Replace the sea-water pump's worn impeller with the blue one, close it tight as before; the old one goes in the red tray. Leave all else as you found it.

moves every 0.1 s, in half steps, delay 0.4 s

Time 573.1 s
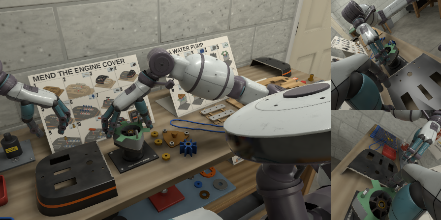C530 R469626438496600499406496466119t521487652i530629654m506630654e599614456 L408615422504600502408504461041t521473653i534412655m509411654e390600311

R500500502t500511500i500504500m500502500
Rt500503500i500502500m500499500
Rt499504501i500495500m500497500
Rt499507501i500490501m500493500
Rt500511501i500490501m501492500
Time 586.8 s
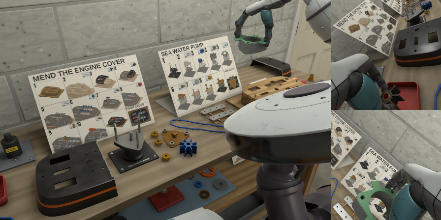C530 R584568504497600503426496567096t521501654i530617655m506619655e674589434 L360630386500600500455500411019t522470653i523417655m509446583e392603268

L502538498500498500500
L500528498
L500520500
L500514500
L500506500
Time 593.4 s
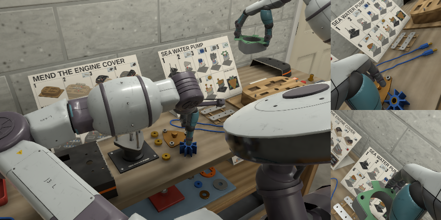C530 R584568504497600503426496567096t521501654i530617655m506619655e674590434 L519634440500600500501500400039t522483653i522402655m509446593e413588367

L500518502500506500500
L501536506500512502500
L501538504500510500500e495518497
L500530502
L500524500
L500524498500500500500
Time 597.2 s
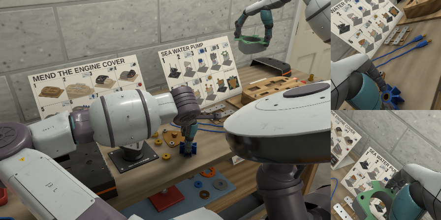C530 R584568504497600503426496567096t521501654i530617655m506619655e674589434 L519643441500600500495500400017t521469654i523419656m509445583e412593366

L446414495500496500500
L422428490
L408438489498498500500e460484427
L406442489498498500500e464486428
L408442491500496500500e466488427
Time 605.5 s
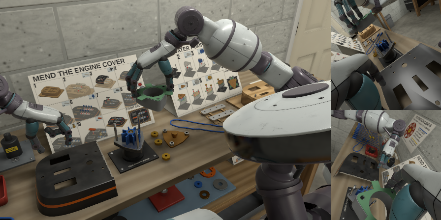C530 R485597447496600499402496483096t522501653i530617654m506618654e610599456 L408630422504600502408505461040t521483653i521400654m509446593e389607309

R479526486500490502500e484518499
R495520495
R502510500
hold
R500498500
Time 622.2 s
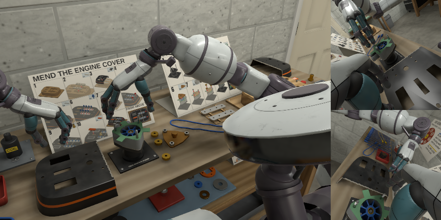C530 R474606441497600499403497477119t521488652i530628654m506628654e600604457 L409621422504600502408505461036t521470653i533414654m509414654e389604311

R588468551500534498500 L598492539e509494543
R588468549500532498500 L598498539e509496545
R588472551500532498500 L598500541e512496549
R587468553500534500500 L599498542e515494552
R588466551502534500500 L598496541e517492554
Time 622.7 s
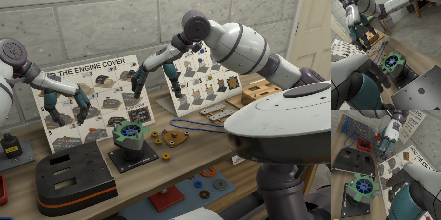C530 R498597455497600500400497508119t521488652i530628654m506628654e625598455 L429609430503600502408504461036t521470653i533414654m509414654e391598322

R590472548502532498500 L598500539e520492557
R588468549500532498500 L598498539e523492561
R586470551500534498500 L598500541e525490560
R586472551500534498500 L598500541e527492560
R586468551502532498500 L598496541e532492565
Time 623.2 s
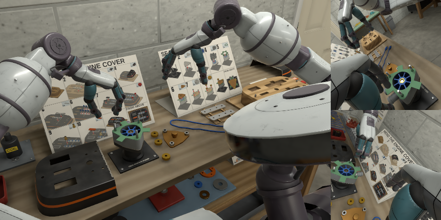C530 R520590467497600500406497535119t521488652i530628654m506628654e642595451 L453609440503600501408504461036t521470653i533414654m509414654e395597333

R588468549502532498500 L598496539e534490562
R588468551502534498500 L598498539e538486564
R588468551500534498500 L598498541e542484565
R588468551502534498500 L598502541e544486562
R588470551502532498500 L596510539
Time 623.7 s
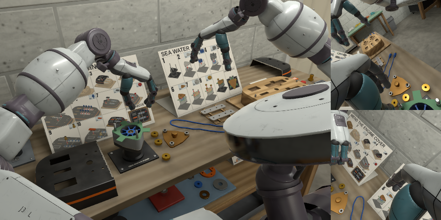C530 R546581482498600500424498565119t521488652i530628654m506628654e660590443 L482608453504600501408504461036t521470653i533414654m509414654e404593354

R584470550502532498500 L580536532
R582470548502532498500 L558568524
R566476539502526498500 L532592514e504538511
R549482529502520498500 L509598504e493540497
R528488517 L498586498
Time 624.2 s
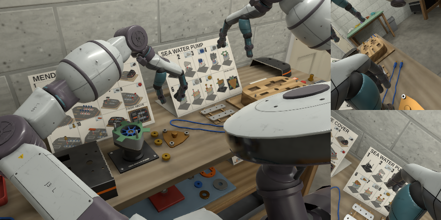C530 R571572496499600500447499585119t521488652i530628654m506628654e668587437 L508611463503600501408504461036t521470653i533414654m509414654e416591371

L495566497
L498536500
R498502500500500500500
hold
hold
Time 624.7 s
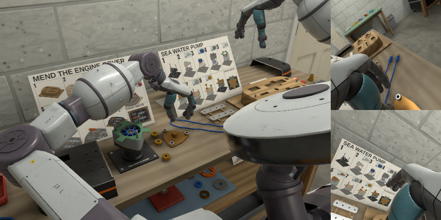C530 R582568503500600501461499592119t521488652i530628654m506628654e671586436 L512633465504600502408504461036t522470653i533414654m509414654e416602372

L486512493
L474524485
L472532483
L479530488e483512477
L488528492
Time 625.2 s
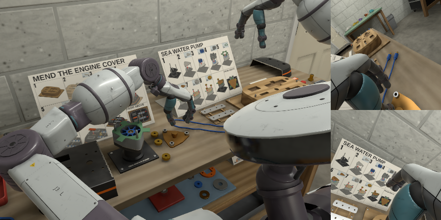C530 R582568503500600501461499592119t521488652i530628654m506628654e671586436 L511636465504600502408504461036t522470653i533414654m509414654e415604371

R502500500 L495526497
L500528498
L500526500
L500516500500498500500
hold
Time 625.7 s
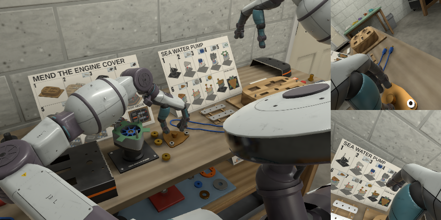C530 R582568503500600501461499592119t521488652i530628654m506628654e671586436 L507643462504600502408504461036t522470653i533414654m509414654e411608366

L500498500
hold
Lt500499500i500501500m500501500
Lt500496500i500504500m500505500
Lt500496500
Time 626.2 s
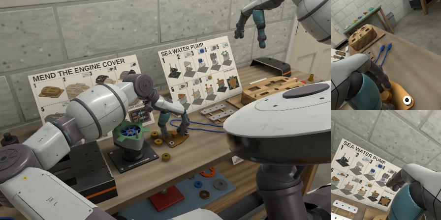C530 R582568503500600501461499592119t521488652i530628654m506628654e671586436 L507647461504600502408504460036t522470653i533414654m509414654e411609366

Lt500496500i500504500m500505500
Lt500497500i500504500m500505500
Lt500497500i500504500m500505500
Lt500497500i500504500m500505500
Lt500497500i500504500m500502500
Lt500496500i500504500m500499500
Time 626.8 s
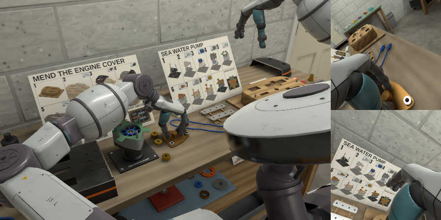C530 R582568503500600501461499592119t521488652i530628654m506628654e671586436 L507647462504600502408504460026t522465653i533419654m509420654e411609366

Li500499500
Lt499501500i500501500m500501500
Lt500496499i499504499m500504499
Lt501489497i499507498m500507497
hold
Li499506498m500506498
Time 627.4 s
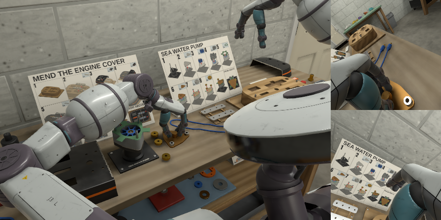C530 R582568503500600501461499592119t521488652i530628654m506628654e671586436 L507647462504600502408504460018t522461653i534423655m509423655e411609366

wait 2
L500494500
L500486500
L500482500t501489497
L500480500t501487496i499506498
L500478498t501486496i499507498m499507497
L500478498t501485495i499508498
Lm500508497e500488502
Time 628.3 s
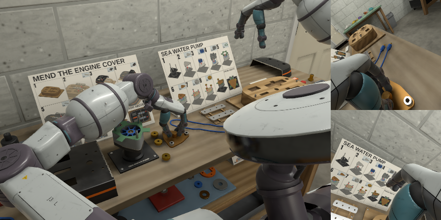C530 R582568503500600501461499592119t521488652i530628654m506628654e671586436 L507646462504600502408504460015t522460653i533425654m509425654e411609366

hold
hold
L500494500
hold
hold
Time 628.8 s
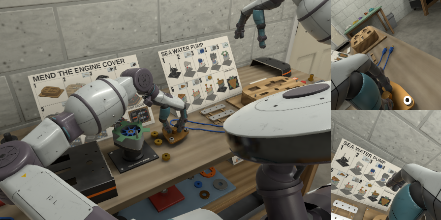C530 R582568503500600501461499592119t521488652i530628654m506628654e671586436 L507642462504600502408504460014t522459653i534425655m509425654e411607366

L500480500500496500500
L500460500500492500500
L500438500500486500500
L500428498500480500500e496450491
L497414496500476500500e495440487
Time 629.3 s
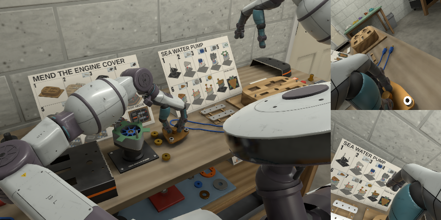C530 R582568503500600501461499592119t521488652i530628654m506628654e671586436 L507642462504600502408504460014t522459653i534425655m509425655e411606366

L492410493500476500500e495444485
L481414488500474500500e491448477
L467422480500470500500e482452461
L449434470500468500500e472458445
L436452460500470500500e465468430
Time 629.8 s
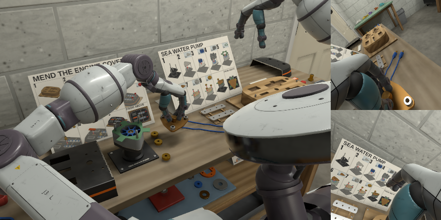C530 R582568503500600501461499592119t521488652i530628654m506628654e671586436 L506624461504600502416504445014t522459653i534425655m509425655e410594364

L427470456500472500500
L423482455500474500500
L423490455500476500500
L423492455500476502500e469500423
L427492456498478502500e474496426
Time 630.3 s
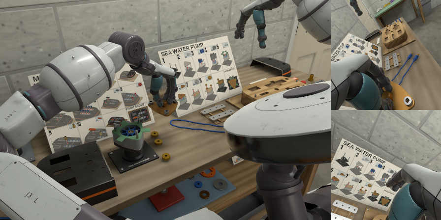C530 R582568503500600501461499592119t521488652i530628654m506628654e671586436 L496608455503600503433504426014t522459653i534425655m509425655e405585352

L432492459498480500500e479496431
Re502494498 L449502470500482500500
L467510480500486500500
L486514491498492500500
L495514497
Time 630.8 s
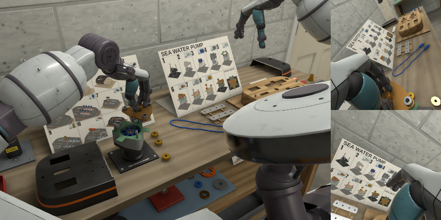C530 R582568503500600501461499592119t521488652i530628654m506628654e671586436 L473605442502600504453505412014t522459653i534425655m509425655e394585327

L502506502500498502500
hold
L502496500500500500500
L500496498
hold
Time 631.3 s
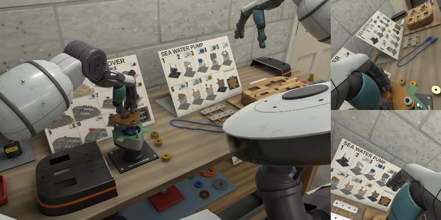C530 R582568503500600501461499592119t521488652i530628654m506628654e671585435 L467609438502600504461504408014t522459653i534425655m509425655e393587322

hold
L503498495
L507498492
L506498491
L506498491500498500500
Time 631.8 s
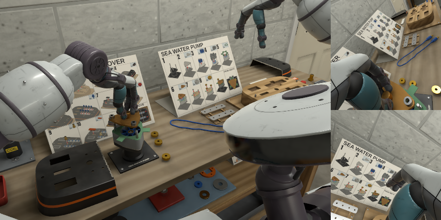C530 R582568503500600501461499592119t521488652i530628654m506628654e671585435 L467609438502600504462504408014t522459653i534425655m509425655e393587322

L506500491
L506500491
L503500493
L501502496
L502506498
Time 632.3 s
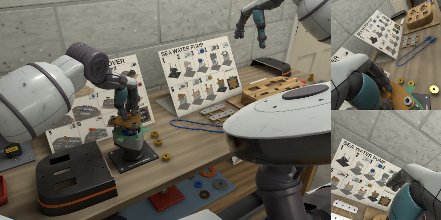C530 R582568503500600501461499592119t521488652i530628654m506628654e671585435 L468609436502600504463504407014t522459653i534425655m509425655e393587321

L502508498
L500508500
L500506500
L500506500
L500508500
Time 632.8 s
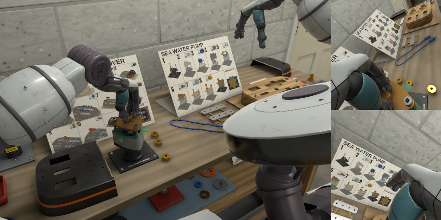C530 R582568503500600501461499592119t521488652i530628654m506628654e671585435 L469611435501600504463504407014t522459653i534425655m509425655e392588320

L500508500
L500508498
L500506498
L500506500
L502508500
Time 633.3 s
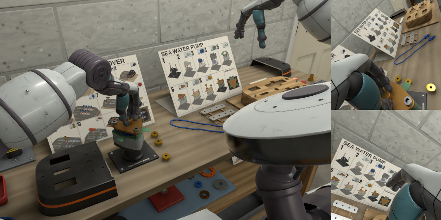C530 R582568503500600501461499592119t521488652i530628654m506628654e671585435 L469614435502600504463504407014t522459653i534425655m509425655e392589320

L502508500
L500508498
L500506498
L500504500
hold
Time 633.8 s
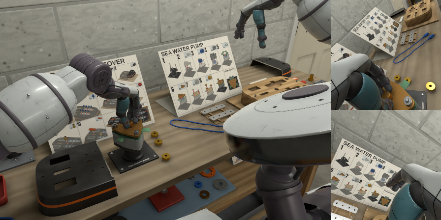C530 R582568503500600501461499592119t521488652i530628654m506628654e671585435 L469617435501600504463504407014t522459653i534425655m509425655e392590320

L500498500
hold
hold
hold
hold
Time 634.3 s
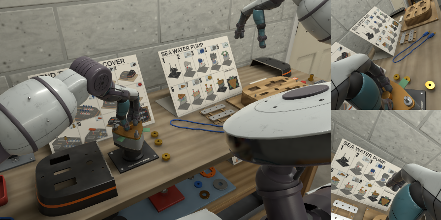C530 R582568503500600501461499592119t521488652i530628654m506628654e671585435 L469618435502600504463504407014t522459653i534425655m509426654e392591319

hold
L500500500t501487497i499507498m499506498
Lt500495499i499503499m500502499
Lt500500499i500499500m501500500
Lt500501500m500499500
Li500499500m500499500
L502500500t500501500i500499500m500499500
Lt500502500i500498500m500497500
Lt500506500i500493500m500492500
Lt500508500i500492500m500489499
Lt500506500m500493500
hold
Li499499500
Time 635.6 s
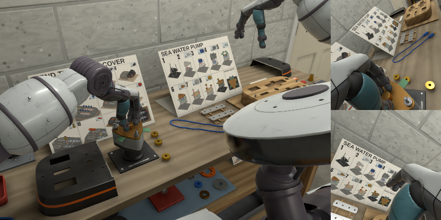C530 R582568503500600501461499592119t521488652i530628654m506628654e671585435 L469618435501600504463504407021t522463653i534422655m509422655e392591320

Lm500501500
L500488500
L500470500
L502458510
L504458520
L506464527
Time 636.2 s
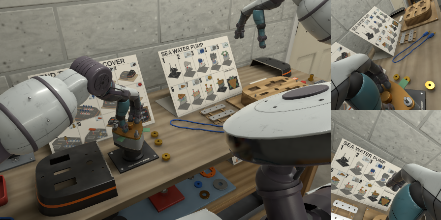C530 R582568503500600501461499592119t521488652i530628654m506628654e671585435 L469618435501600504463504407035t521470653i533415655m509414655e392591320

L506470529
L505482522
hold
hold
hold
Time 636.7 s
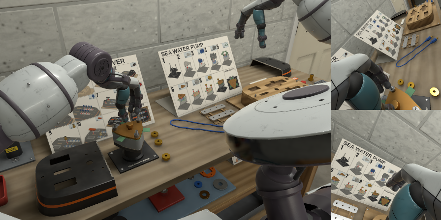C530 R582568503500600501461499592119t521488652i530628654m506628654e671585435 L470608439502600504462504407035t521470653i533415655m509414655e394587326

L500480500t500501500i500499500m500499500e502486498
L504466499500498500500t500504500i500495500m500495500
L523482491500494500500
L543516483500490500500m500497500
L557544478500488502500
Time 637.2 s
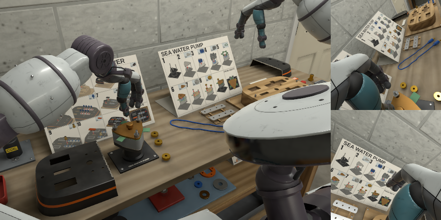C530 R582568503500600501461499592119t521488652i530628654m506628654e671585435 L470606441502600504463504407035t521470653i533415655m509414655e394586327

L564558476500488500500
L568566473500488500500e503504516
L566568474500488500500e507504523
L562568475500490500500e507504525
L557574478500490500500
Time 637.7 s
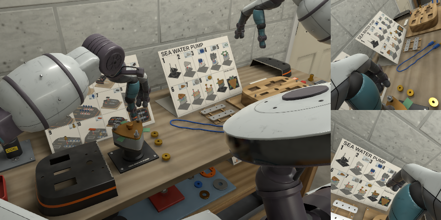C530 R582568503500600501461499592119t521488652i530628654m506628654e671585435 L480608437501600504470504405044t521474653i533410655m509410655e395584330

L540578485500488500500
L525580491500488500500
L511570494500492498500
L504552497500494500500e497520505
L500528498500496500500
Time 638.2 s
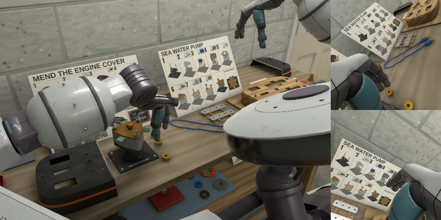C530 R582568503500600501461499592119t521488652i530628654m506628654e671585435 L497627431500600504480504402044t521474653i533410655m509410655e397587337

hold
L500500500
hold
hold
hold
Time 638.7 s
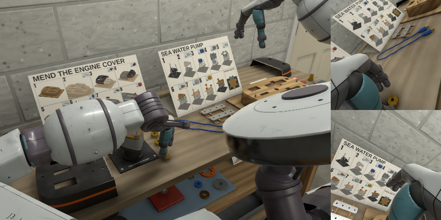C530 R582568503500600501461499592119t521488652i530628654m506628654e671585435 L499641430500600504487504401044t521474653i533410655m509410655e397592339

L500514502
L501528504
L500530502
L500524500
L500522500
L500520500
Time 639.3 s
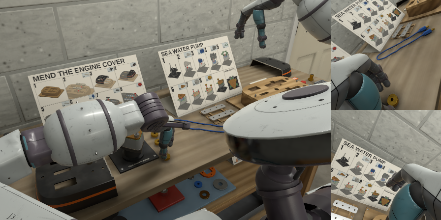C530 R582568503500600501461499592119t521488652i530628654m506628654e671585435 L499643431500600504487504401044t521474653i533410655m509410655e397594340

L500512500
hold
hold
Lt500497500i500504500m500504500
Lt500493500i500508500m500507500
